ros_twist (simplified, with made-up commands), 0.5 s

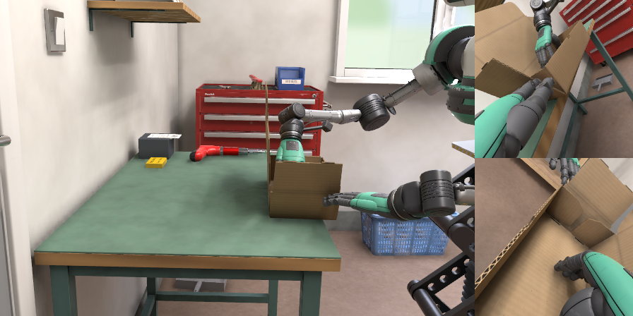R 527 -3 795, 2 4 -100, 0 100 4, 96, tips 14 -14 122, 21 106 124, 2 106 125, -12 107 122, -28 105 102. L 408 299 791, 21 -31 -93, -50 78 -37, 31, tips 55 -104 74, 31 -145 94, 4 -153 102, -17 -145 97, -40 -122 85. Base. Camera 625 1189 1152, 5 -97 -22, -100 -5 2

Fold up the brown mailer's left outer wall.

right_twist: {linear: {x: 0.000, y: 0.000, z: 0.000}, angular: {x: 0.00, y: 0.00, z: 0.00}}
right_gripper: {position: 0.096}
right_thumb: {thumb_x: 0.002, thumb_y: 0.002, thumb_z: 0.000}
right_index: {index_x: 0.000, index_y: 0.000, index_z: 0.000}
right_middle: {middle_x: 0.002, middle_y: 0.002, middle_z: 0.001}
right_ring: {ring_x: 0.000, ring_y: 0.000, ring_z: 0.000}
right_little: {little_x: 0.000, little_y: 0.000, little_z: 0.000}
left_twist: {linear: {x: 0.063, y: -0.024, z: 0.036}, angular: {x: 0.23, y: 0.11, z: -0.34}}
left_gripper: {position: 0.029}
left_thumb: {thumb_x: 0.000, thumb_y: 0.000, thumb_z: 0.000}
left_index: {index_x: -0.005, index_y: 0.003, index_z: 0.002}
left_middle: {middle_x: 0.000, middle_y: 0.000, middle_z: 0.000}
left_ring: {ring_x: 0.000, ring_y: 0.000, ring_z: 0.000}
left_little: {little_x: 0.000, little_y: 0.000, little_z: 0.000}
cmd_vel: {linear: {x: 0.000, y: 0.000}, angular: {z: 0.000}}
